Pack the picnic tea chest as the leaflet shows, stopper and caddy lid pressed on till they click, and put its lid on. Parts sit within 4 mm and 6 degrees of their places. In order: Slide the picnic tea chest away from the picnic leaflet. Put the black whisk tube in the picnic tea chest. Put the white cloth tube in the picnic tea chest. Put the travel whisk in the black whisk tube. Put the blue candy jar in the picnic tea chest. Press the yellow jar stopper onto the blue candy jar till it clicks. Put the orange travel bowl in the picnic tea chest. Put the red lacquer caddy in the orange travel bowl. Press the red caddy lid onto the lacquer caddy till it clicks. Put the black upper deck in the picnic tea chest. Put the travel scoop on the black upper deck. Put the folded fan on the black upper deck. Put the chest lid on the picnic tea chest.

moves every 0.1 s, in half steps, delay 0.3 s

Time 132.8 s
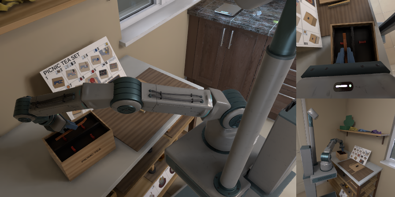C542 R418688413542583538569498427009e480619386

R499524502
R500522500
R500514500
hold
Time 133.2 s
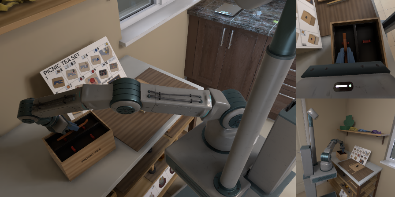C542 R418693416542583537567499426009e479621387

hold
R500504500500500500516
hold
hold
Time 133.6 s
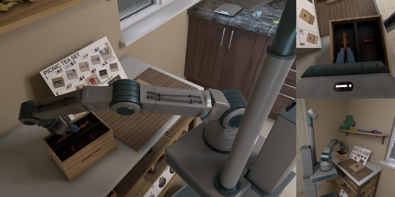C542 R418695416541583537567500426009e479622387

hold
hold
hold
R501470498
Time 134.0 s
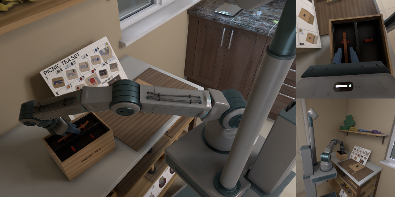C542 R418696416541583537567500426025e479622387

R500444503500498500500
R492440519500488500500
R482452539500478500500
R478474555501470498500
R479492564503464500500
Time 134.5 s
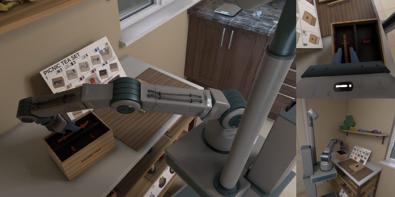C542 R417690416541583537568500426025e480619387

R481506565502462501500e507480505
R485508563500464500500
R490510562502464501500
R496512561502462501497
